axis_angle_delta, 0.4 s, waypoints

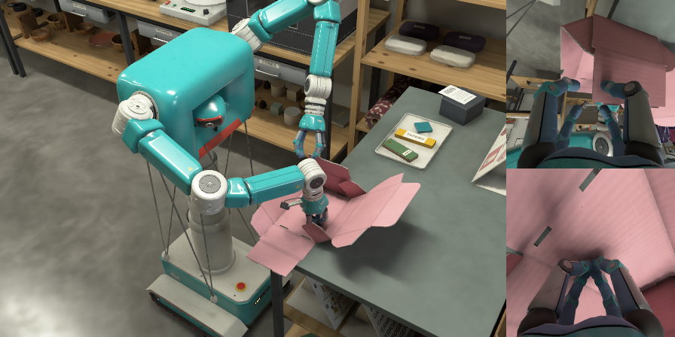R 511 -45 13, 0 17 -99, -4 99 17, 0, tips 0 -4 120, 5 0 120, 0 5 120, -5 0 121. L 409 71 145, 19 -56 -80, 50 76 -42, 44, tips 0 28 123, 29 0 123, 0 -29 123, -29 0 123. Base. Camera 1095 -1045 1206, -48 59 -65, 80 59 -6

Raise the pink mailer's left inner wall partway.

right position: -0.3 -0.1 -1.1; rotation: -0.55 0.83 0.09 0.8; gripper: 0.0; thumb: 0.0 2.7 -2.3; index: -3.6 0.0 -4.0; middle: 0.0 -3.7 -3.9; ring: 3.8 0.0 -4.2
left position: -0.1 5.9 -0.5; rotation: -0.97 -0.26 0.01 1.6; gripper: 4.4; thumb: 0.0 0.0 0.0; index: 0.1 0.0 0.0; middle: 0.0 -0.1 0.0; ring: -0.1 0.0 0.0
base: 0.0 0.0 0.0
